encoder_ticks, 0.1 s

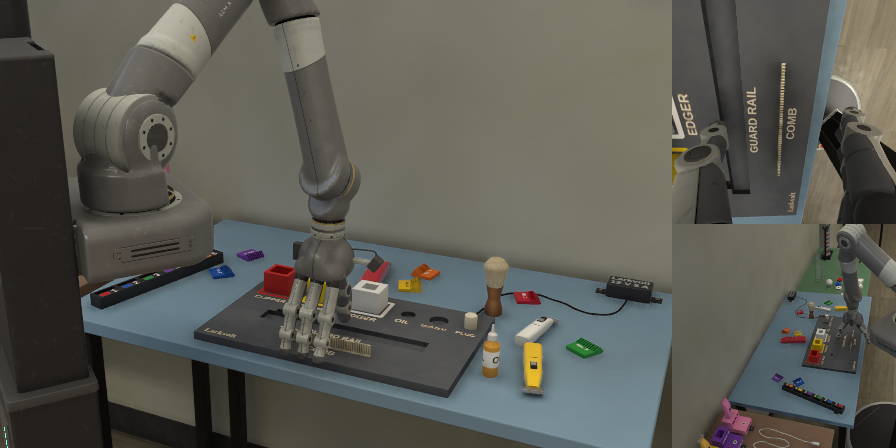R joints -28 44 -27 137 67 21 73, 386 1 56, -5 -2 -100, -80 -60 6, 149, tips 0 -88 178, 30 88 181, 0 84 180, -30 92 177. Torso joints 864. Base. Camera -233 -1195 732, 45 83 -33, 88 -47 0
1730,2549,1742,3606,2813,2288,2876,149,0,-88,178,30,88,181,0,84,180,-30,92,177,864,0,0,2048

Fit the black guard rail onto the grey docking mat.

1730,2549,1742,3606,2813,2288,2876,152,0,-93,176,30,92,178,0,91,178,-30,91,178,864,0,0,2048
